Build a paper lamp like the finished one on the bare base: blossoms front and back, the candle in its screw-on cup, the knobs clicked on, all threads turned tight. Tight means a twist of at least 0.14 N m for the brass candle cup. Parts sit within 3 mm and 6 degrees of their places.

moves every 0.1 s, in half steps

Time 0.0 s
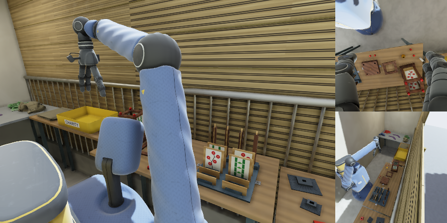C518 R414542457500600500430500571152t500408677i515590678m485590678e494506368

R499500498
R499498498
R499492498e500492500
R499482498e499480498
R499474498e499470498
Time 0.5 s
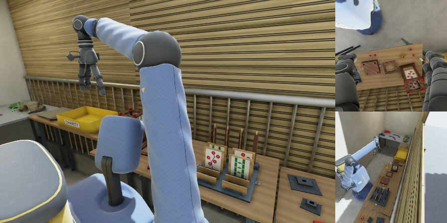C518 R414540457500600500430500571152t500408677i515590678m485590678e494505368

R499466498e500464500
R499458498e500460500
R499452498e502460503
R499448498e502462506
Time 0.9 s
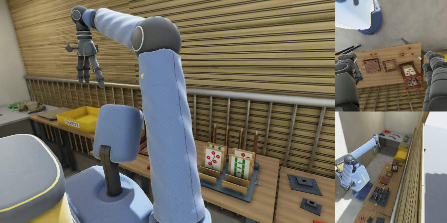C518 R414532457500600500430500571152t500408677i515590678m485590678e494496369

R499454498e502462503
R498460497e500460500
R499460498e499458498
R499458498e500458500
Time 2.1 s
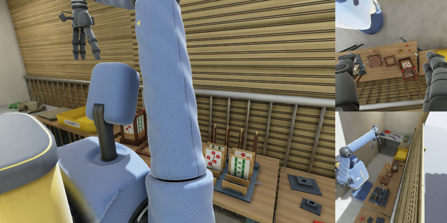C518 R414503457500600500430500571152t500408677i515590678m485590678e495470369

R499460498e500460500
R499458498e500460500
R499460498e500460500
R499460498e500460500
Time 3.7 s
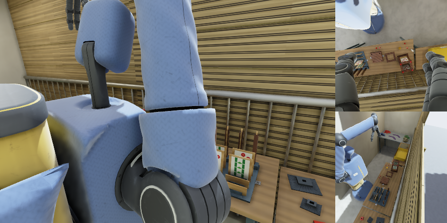C518 R414473457500600500430500571152t500408677i515590678m485590678e494436368

hold
hold
hold
B499502500
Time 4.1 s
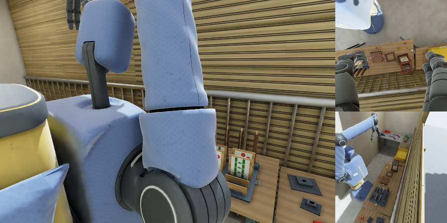C518 R414472457500600500430500571152t500408677i515590678m485590678e494436368

B498509500
B496520500
B493530500
B491539500
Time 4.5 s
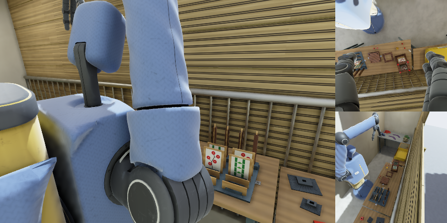C518 R406472463500600500430500571152t500408677i515590678m485590678e487436372

B489547500
B487554500
B486559500
B485563500
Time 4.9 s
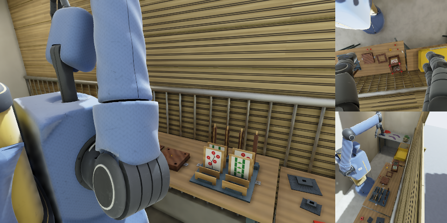C518 R387472474500600500430500571152t500408677i515590678m485590678e468436384

B485566500
B485566501
B485564501
B485561500
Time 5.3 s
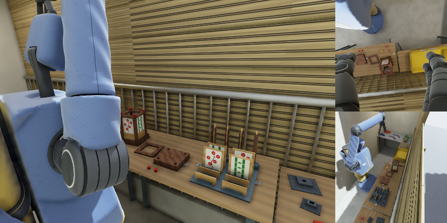C518 R359472491500600500430500571152t500408677i515590678m485590678e443436400

B487556500
B488550500
B490542500
B492533500
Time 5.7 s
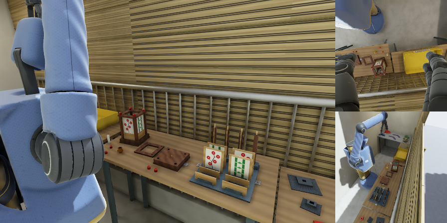C518 R341472502500600499430501571152t500408677i515590678m485590678e424436412

B495524500
B497513500
hold
hold
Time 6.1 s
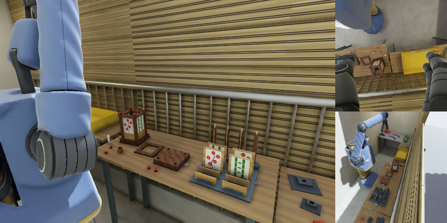C518 R338472505500600500430501571152t500408677i515590678m485590678e418436415

hold
hold
R497510500497506502500t500503500i500497500m500497500
R500522500493514507500t500512500i500489500m500489500
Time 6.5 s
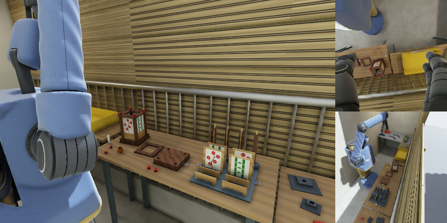C518 R337474505499600498432501573152t500410677i515588678m485588678e418436416

R503534505489524512500i500488500m500488500
R506542505486528515500t500510499i500489499m500489499
R506548508485530513500t500508499i500490499m500490499
R505550511485532513500t500507500i500489500m500489500
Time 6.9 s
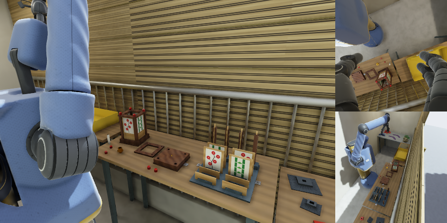C518 R339483506488599489449503586127t500424676i515573678m485573678e426437418

R506550513485534513500t500506500i500488500m500488500
R513550515486534512500t500506500i500488500m500488500
R516552516488534511500t500507500i500488500m500488500
R517556517490534510500t500508500i500488500m500488500
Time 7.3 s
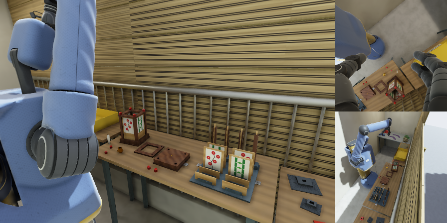C518 R341494510476596484472509596105t500432677i515559678m485559678e433438421

R521558519490534507500t500508500i500488500m500488500
R524558520492534506500t500509500i500488500m500488500
R528562519491536504500t500509500i500488500m500488500
R531566520492536503500t500510500i500488500m500488500
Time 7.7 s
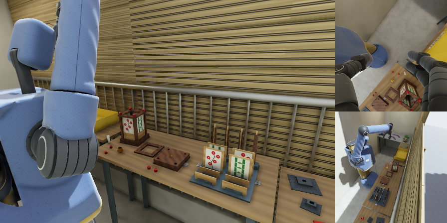C518 R347508515467593484498516599080t500442677i515545678m485545678e438438419

R535570519493536500500t500510500i500488500m500488500
R541574517494536499500t500510500i500488500m500488500e509492481
R548576515495536496500t500512500i500489500m500489500e506492481
R554578514495536496500t500512500i500495500m500495500
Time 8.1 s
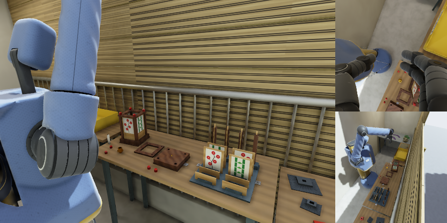C518 R357524519464593488524522595054t500455677i515531678m485531678e440437417

R556580510495536493500t500512500i500496500m500496500e510494483
R562584508496536491500t500512500e528498488
R567584502498534490500t500503499i500496499m500496499e536500492
R569580498496532488500t500513496i500487497m500487497e533502491
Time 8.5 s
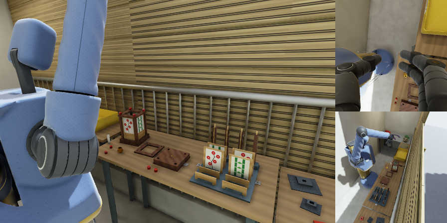C518 R372542521467594494549523584040t500466676i515528678m485528678e447437415

R570578495498530487500t500503500i500498500m500498500e535504497
R572578491498528484500t500515497i500492498m500492498e533506499
R574574487498526484500t500498502i500506502m500506502e532506500
R573574483499526481500e520504498
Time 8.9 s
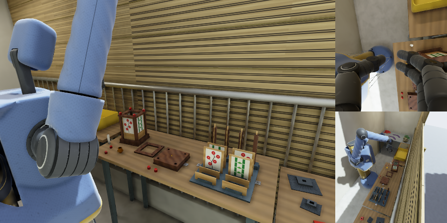C518 R388559519475597498568519571026t500475675i515524677m485524677e456439415

R575570479499524481500e520502498
R575566474499522481500e528508502
R578564472499520481500e525508504
R579564469498520480500i500501500m500501500e523508506
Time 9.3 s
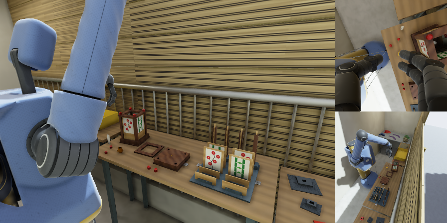C518 R406574514488599500580510559035t500470677i515528678m485528678e463441416

R575562467499518478500e521510509
R569566469499516481500e508508511
R545572478500510486500
R521580488499504491500
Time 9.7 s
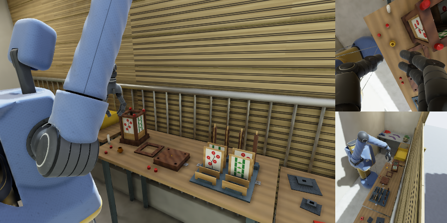C518 R420589508499600500586501550036t500470677i515528678m485528678e466443418

R504582495499502496500
R500582497
R496582498e499530554
R496582498e498532553
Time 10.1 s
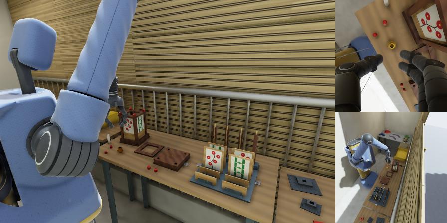C518 R420607508500600499587500550036t500470677i515528678m485528678e467449430

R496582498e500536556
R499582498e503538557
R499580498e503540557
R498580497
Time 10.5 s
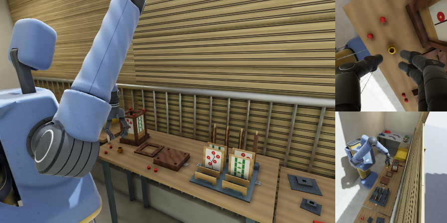C518 R420623507500600499587500550036t500470677i515528678m485528678e467457443

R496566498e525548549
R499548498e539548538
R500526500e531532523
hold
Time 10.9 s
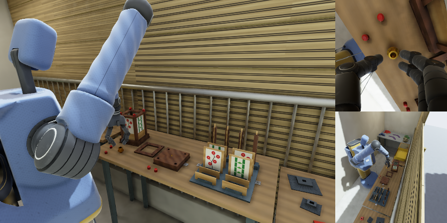C518 R420634507500600500587500550036t500470677i515528678m485528678e472467451

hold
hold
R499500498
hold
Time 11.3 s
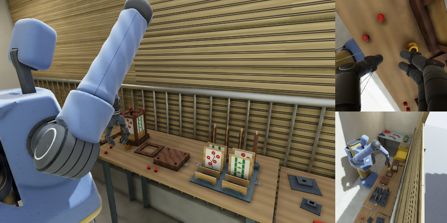C518 R420634507500600500587500550036t500470677i515528678m485528678e472467451

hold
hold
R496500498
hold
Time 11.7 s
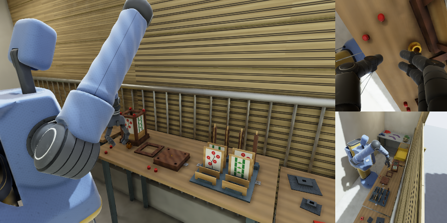C518 R420634507500600500587500550036t500470677i515528678m485528678e472467451

hold
R500500500
R500498500500506500500
R500492500500514500500
R501486502502522499500
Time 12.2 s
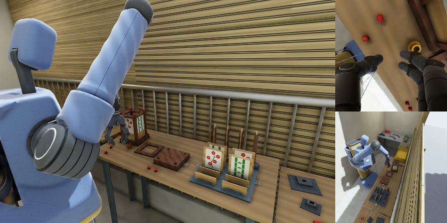C518 R420633507500600500589500545036t500470677i515528678m485528678e473467451

R502482503502530499500
R504480502500536500500
R504480502500538500500
R502480503502538499500e511494488
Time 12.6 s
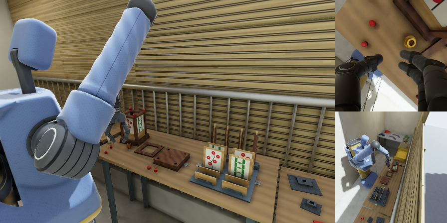C518 R421629508500600501598500521036t500470677i515528678m485528678e477466448

R502480503502538499500e508492487
R502478503500538500500e511494488
R502478503500536500500
R502480503500536500500
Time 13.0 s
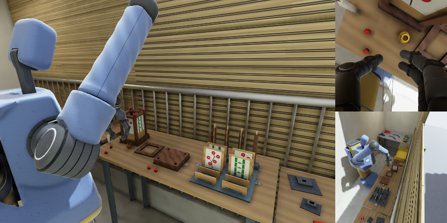C518 R422625509500600501600500493036t500470677i515528678m485528678e479465446

R504480502503538500500
R504480502503538500500
R502478503500538500500
R501478504500538500500e506496491
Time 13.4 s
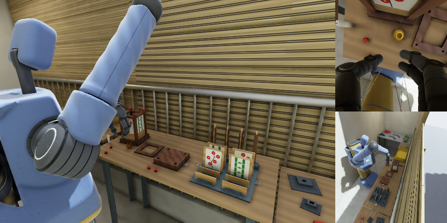C518 R423620510501600502594500465036t500470677i515528678m485528678e483465443

R503478505500538500500e506494488
R504480502500536500500e509496489
R504480502501536502500
R502480503503538500500
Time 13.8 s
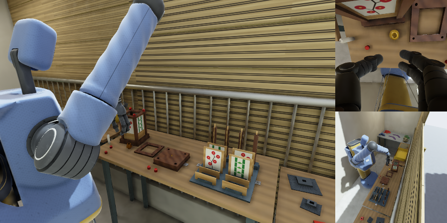C518 R424615511501600503580501440036t500470677i515528678m485528678e485464440

R502478503502538499500
R502478503500538500500
R502480503501536502500
R502480503501538502500e508496490
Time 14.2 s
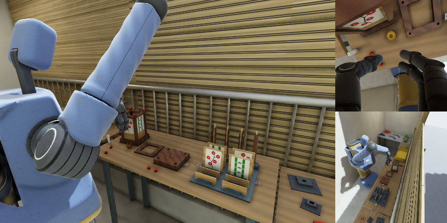C518 R425611512501600504560503420036t500470677i515528678m485528678e488464438

R502478503501538502500
R502478503500536500500
R504480502500536500500
R503480505503538500500
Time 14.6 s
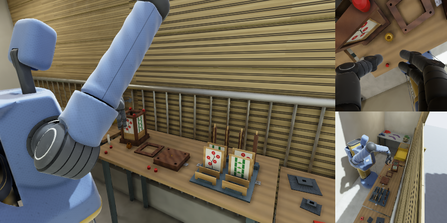C518 R426606512501600504535503406036t500470677i515528678m485528678e489463436

R502478503503538500500
R502480503501538502500
R502480503501538502500e506498491
R502480503501538502500e504496492
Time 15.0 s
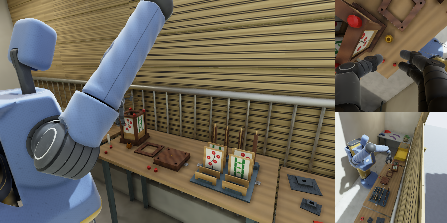C518 R427602513501600506506505400036t500470677i515528678m485528678e492463434

R502480503501536502500e507498493
R504482502501536502500
R504484502501538502500
R502486503501538502500
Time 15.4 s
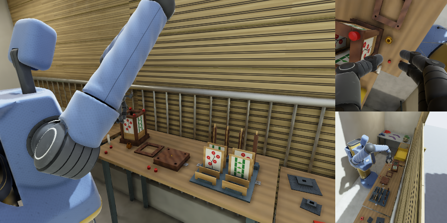C518 R428598514501600506478506403036t500470677i515528678m485528678e494463433

R501490504501536502500
R501492504501536502500
R502496503501538502500e506504501
R502498503501538502500
